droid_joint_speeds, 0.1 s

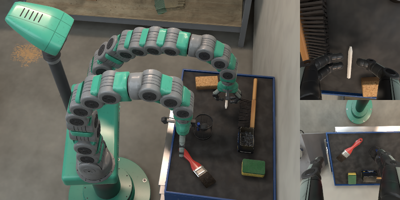R joints 7 1 1 20 -3 33 -90, 454 -279 1185, 0 0 -100, 14 99 0, 126, tips 0 -75 146, 12 74 147, -12 74 147. L joints -3 13 -9 13 14 28 5, 682 23 1000, 5 -1 -100, -98 18 -5, 27, tips 0 22 129, 12 -22 131, -12 -22 131. Camera 387 -1143 2661, -3 58 -81, 100 -2 -5

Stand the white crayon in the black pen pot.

[0.00, 0.00, 0.00, 0.00, 0.00, 0.00, 0.00, 0.00, 0.000, 0.000, 0.000, 0.000, 0.000, 0.000, 0.000, 0.000, 0.000, -0.02, 0.01, -0.01, 0.06, 0.01, -0.08, -0.02, 0.82, 0.000, 0.005, 0.010, 0.000, 0.004, 0.010, 0.000, 0.004, 0.010]
